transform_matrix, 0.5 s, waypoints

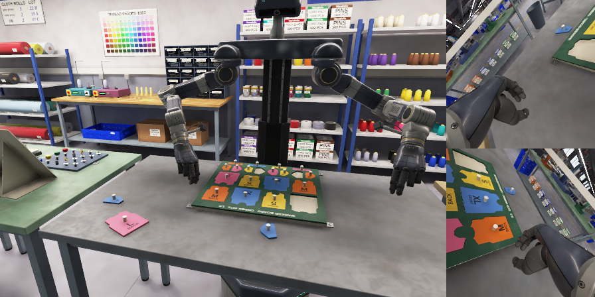R 436 -261 75, 1 0 -100, 76 65 1, 22, tips 15 28 124, 24 65 126, 6 65 125, -10 40 66, -22 39 59. L 434 419 117, 0 0 -100, -94 34 0, 22, tips 15 -28 125, 24 -65 125, 6 -66 126, -10 -40 66, -22 -39 59. Base. Camera 1292 90 513, -91 -24 -33, -25 97 -1
right matrix: -0.652 0.759 0.012 0.436 0.759 0.652 -0.002 -0.261 -0.009 0.008 -1.000 0.075; gripper: 0.022; thumb: 0.015 0.028 0.124; index: 0.024 0.065 0.126; middle: 0.006 0.065 0.125; ring: -0.010 0.040 0.066; little: -0.022 0.039 0.059
left matrix: -0.341 -0.940 -0.001 0.434 -0.940 0.341 -0.005 0.419 0.005 -0.001 -1.000 0.117; gripper: 0.022; thumb: 0.015 -0.028 0.125; index: 0.024 -0.065 0.125; middle: 0.006 -0.066 0.126; ring: -0.010 -0.040 0.066; little: -0.022 -0.039 0.059
base: 0.000 0.000 0.000

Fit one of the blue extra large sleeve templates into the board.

right matrix: -0.441 0.898 0.003 0.506 0.898 0.441 0.001 -0.455 0.000 0.003 -1.000 0.074; thumb: 0.015 0.029 0.124; middle: 0.006 0.064 0.125; little: -0.021 0.039 0.060
left matrix: -0.340 -0.940 -0.001 0.434 -0.940 0.340 -0.005 0.419 0.005 0.000 -1.000 0.117; ring: -0.010 -0.041 0.066; little: -0.021 -0.039 0.059
